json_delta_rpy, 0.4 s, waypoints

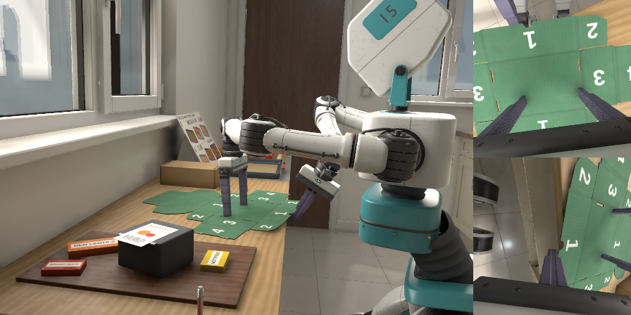R 352 -34 768, 47 4 -88, 88 6 47, 0. L 527 42 796, -9 -1 -100, -9 100 0, 128. Base. Camera -40 1168 1163, 45 -88 -16, -89 -46 3

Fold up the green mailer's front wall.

{"right": {"position": {"x": 12.6, "y": 1.2, "z": 36.3}}, "left": {"position": {"x": -0.6, "y": 0.7, "z": -10.9}, "rotation": {"roll": -0.1, "pitch": 0.7, "yaw": 0.0}}, "base": {"forward": -0.1, "left": 0.0, "turn_left": 0.0}}
